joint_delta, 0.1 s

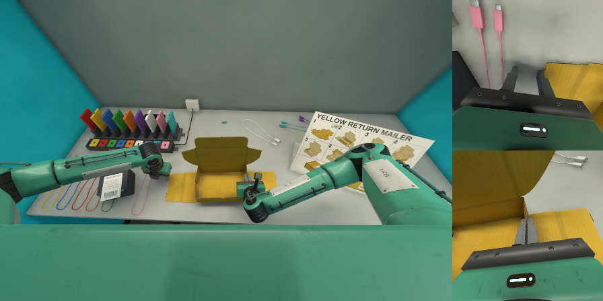R joints 58 29 -122 118 -14 -91 117, 453 -95 48, 83 3 -55, 3 -100 0, 2. L joints 52 55 -88 107 56 -74 53, 464 311 15, 0 10 -99, -9 -99 -10, 39. Torso joints 773. Base. Head 0 55. Camera 127 1 733, 57 0 -82, 0 -100 0

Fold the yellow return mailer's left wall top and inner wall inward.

R494496497490487492505498 L499495503502503499504501 B500500500
